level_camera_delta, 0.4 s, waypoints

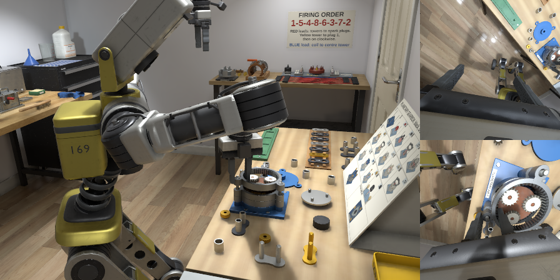R 70 452 913, -1 100 0, 97 2 23, 33. L -32 137 1342, 0 100 0, 24 0 -97, 110. Base. Camera 1366, -1 35 94, 100 3 0

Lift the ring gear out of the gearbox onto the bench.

R504438507500500498467 L500500500 B500500500
